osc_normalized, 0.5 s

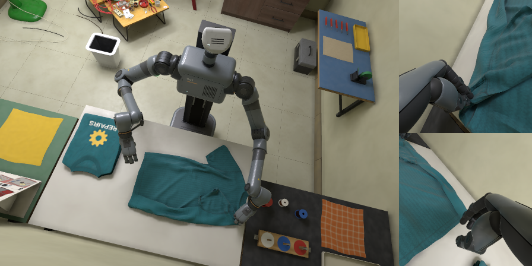R 545 -248 146, 17 8 -98, 88 43 18, 23, tips 16 27 124, 25 67 125, 6 67 125, -14 67 121. L 700 387 41, 26 8 -96, -79 59 -17, 0, tips 12 -42 123, 24 -48 124, 6 -52 126, -13 -47 121. Base. Camera 821 27 1324, -40 2 -92, -24 96 13

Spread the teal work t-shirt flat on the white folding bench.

[0.000, 0.000, 0.000, 0.000, 0.000, 0.000, 0.52, 0.000, 0.000, 0.000, 0.000, 0.000, 0.000, 0.000, 0.000, 0.000, 0.000, 0.000, 0.000, 0.031, 0.042, 0.018, 0.000, 0.000, 0.000, 1.00, 0.000, 0.000, 0.000, 0.000, 0.000, 0.000, 0.000, 0.000, 0.000, 0.000, 0.000, 0.000, 0.000, 0.000, 0.000]
